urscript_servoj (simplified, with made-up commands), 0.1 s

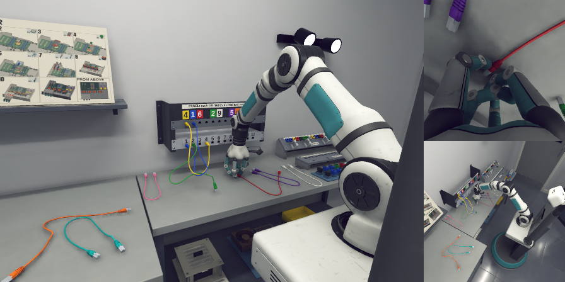R joints 6 44 84 1 49 -104, 687 -66 875, 5 0 -100, -13 99 0, 24, tips 0 -22 144, -14 5 115, 14 14 146, -10 15 145, 20 7 90. Torso joints 654. Base. Camera -142 447 1308, 87 -40 -27, -41 -91 2
servoj([0.1099, 0.7723, 1.4639, 0.0137, 0.8540, -1.8189])
rq_move(217)
set_thumb([0.000, -0.022, 0.144])
set_index([-0.014, 0.005, 0.115])
set_middle([0.014, 0.014, 0.146])
set_ring([-0.010, 0.015, 0.145])
set_little([0.020, 0.007, 0.090])
set_torso([0.654])
set_base([0.000, 0.000, 0.0000])

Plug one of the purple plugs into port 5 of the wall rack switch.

servoj([0.1123, 0.7482, 1.4739, 0.0156, 0.8648, -1.8270])
rq_move(220)
set_index([-0.018, 0.006, 0.108])
set_middle([0.013, 0.010, 0.146])
set_little([0.020, 0.007, 0.093])
set_base([0.000, 0.000, -0.0002])
